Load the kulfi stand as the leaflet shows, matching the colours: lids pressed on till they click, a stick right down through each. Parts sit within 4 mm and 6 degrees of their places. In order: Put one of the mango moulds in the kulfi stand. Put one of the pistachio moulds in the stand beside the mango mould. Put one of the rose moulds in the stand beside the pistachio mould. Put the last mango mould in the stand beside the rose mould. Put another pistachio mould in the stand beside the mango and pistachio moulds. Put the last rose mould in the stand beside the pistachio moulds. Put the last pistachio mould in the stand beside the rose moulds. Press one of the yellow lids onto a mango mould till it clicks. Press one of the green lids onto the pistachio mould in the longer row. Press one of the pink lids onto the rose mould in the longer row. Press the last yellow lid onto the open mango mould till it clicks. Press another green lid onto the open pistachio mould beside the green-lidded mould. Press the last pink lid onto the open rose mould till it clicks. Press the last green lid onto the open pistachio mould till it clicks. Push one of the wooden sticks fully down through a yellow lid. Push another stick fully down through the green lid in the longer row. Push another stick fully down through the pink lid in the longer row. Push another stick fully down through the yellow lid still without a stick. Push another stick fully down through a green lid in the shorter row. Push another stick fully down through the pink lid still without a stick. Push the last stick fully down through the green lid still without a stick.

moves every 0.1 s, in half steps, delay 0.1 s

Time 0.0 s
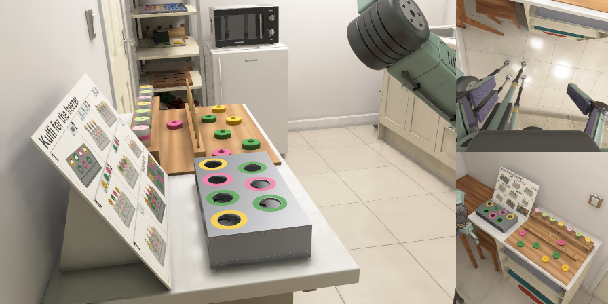C522 R589542498500600500469500595120e561522422

hold
B500499500
B501495502
B503490504
B504485505
B506481506
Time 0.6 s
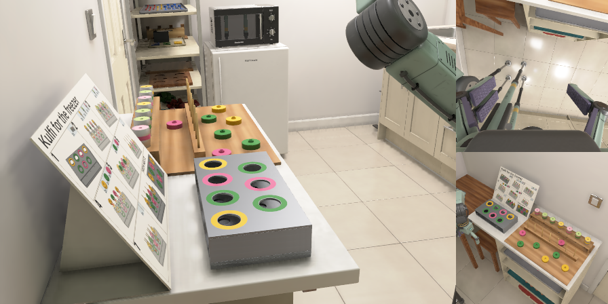C522 R588542499500600500469500595120e560522423

B507477508
B508472510
B509469512
B510466512
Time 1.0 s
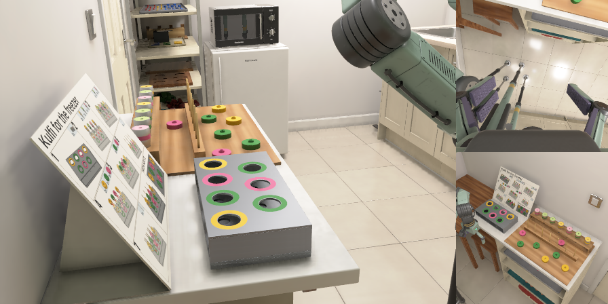C522 R581542505500600500467500594120e555522429

B511463513
B511460514
B512458515
B513457516
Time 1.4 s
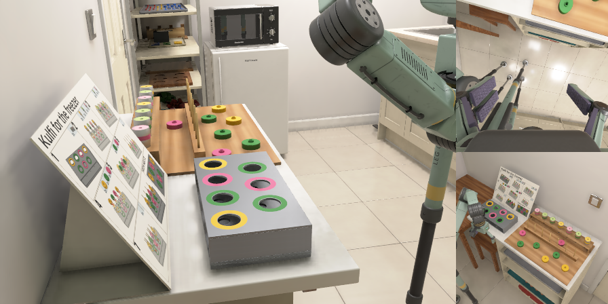C522 R570542515500600500463500593120e548522437

B513456516
B513456516
B513457516
B512458515
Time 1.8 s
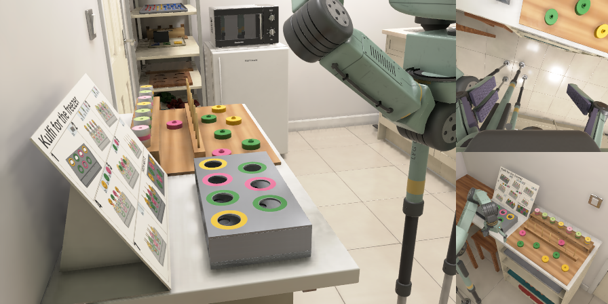C522 R556542525500600500459500591120e537522447

B512458515
B512459514
B511463513
B510465513
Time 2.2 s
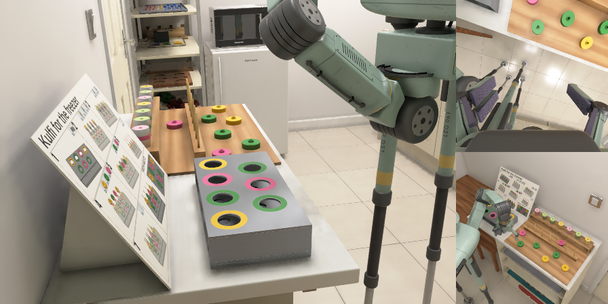C522 R543542535500600500455500589120e527522455

B509469512
B508473510
B507476508
B505480507
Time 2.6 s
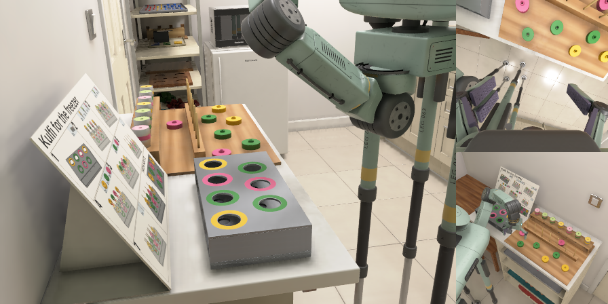C522 R532542541500600500452500588120e520522461

B504485505
B503491504
B502495502
hold
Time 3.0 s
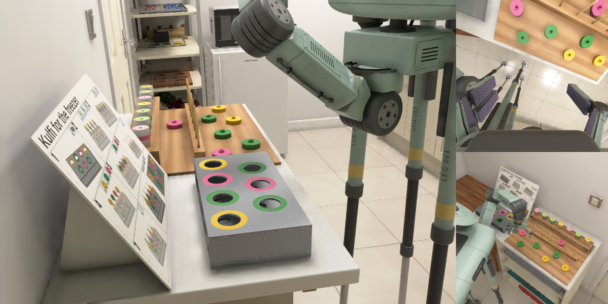C522 R527542545500600500450500587120e516522465

hold
hold
hold
hold
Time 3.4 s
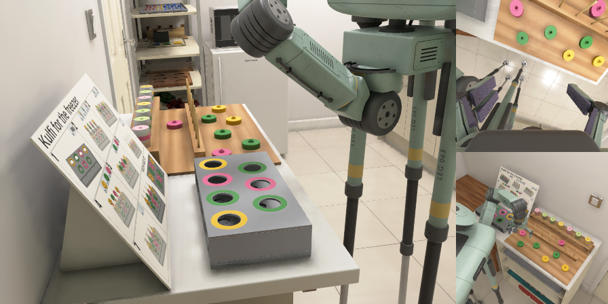C522 R527542545500600500450500587120e515522465

R500488500500500500460
R497478500500498500460
R486484502500492500460
R469498505500488500460
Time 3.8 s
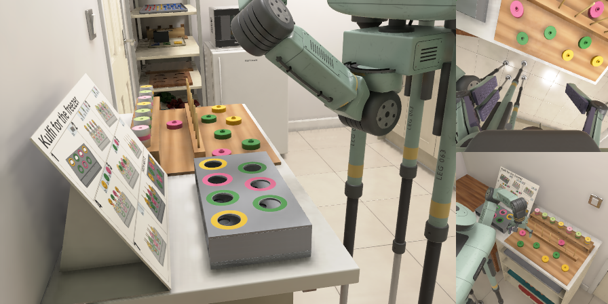C522 R526540545500600500450500586114e516521465

R443512506500486500460
R422520507500486500463
R406526508500486500500
R399528509500486500500
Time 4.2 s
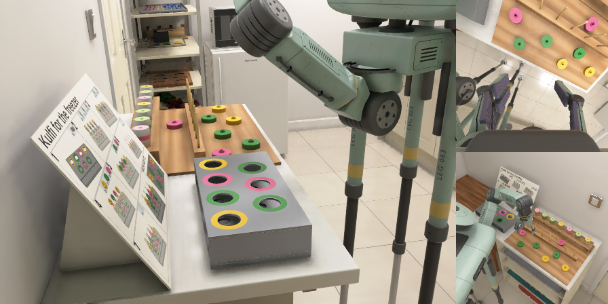C522 R515541546500600500442500581079e515522466

R396530509501486501500
R395530510500488503500
R395530510500488503500
R396532512500488503500
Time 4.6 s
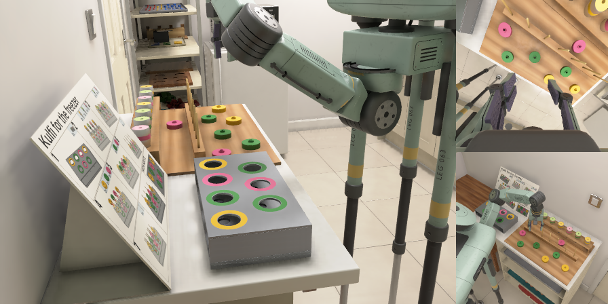C522 R493547548501600500434501575060e510526469

R395532510501490501500
R398532511501490501500
R393532512500488503500
R395532510500488503500
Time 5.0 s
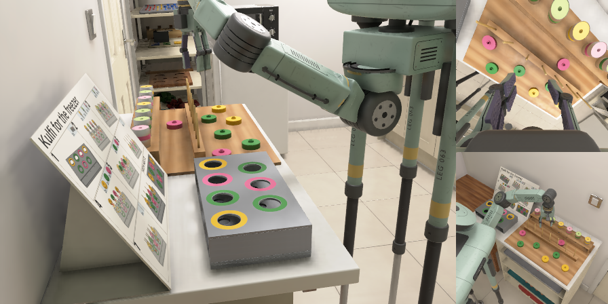C522 R471554550501600500428501569060e505531476

R398532511500488503500
R396534509500486503500
R406530511500486503500
R419528510501486504500
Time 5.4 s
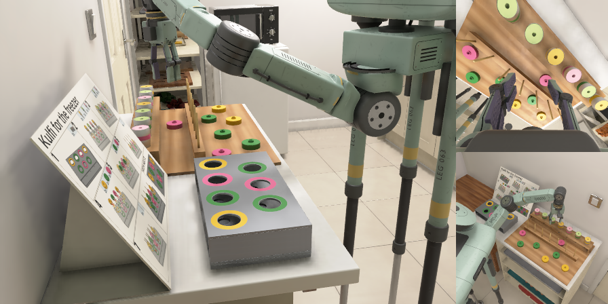C522 R449561552502600500422501562060e500535488

R436524508501486504500
R456520506500488503500
R479524503500492503500
R493528501500496503500
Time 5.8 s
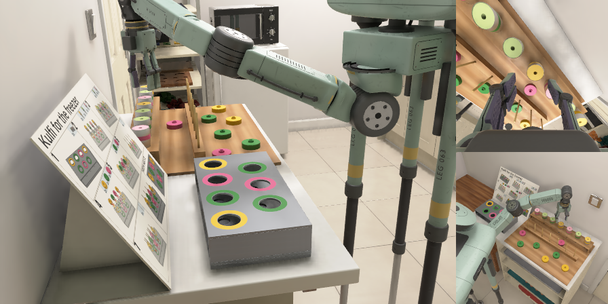C522 R436566554501600500416501554060e498539499

R497524500
R499512501
R501504501
hold
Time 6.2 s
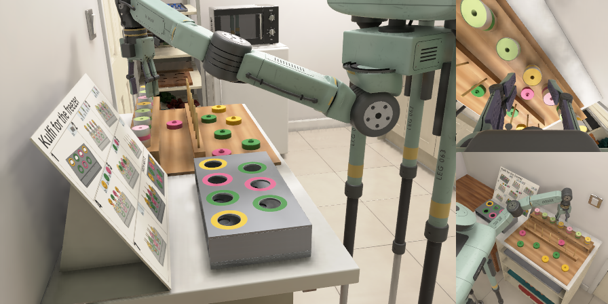C522 R434571554500600500415500553060e497541497

R500500500
hold
R500502500
R499512499
R497526497
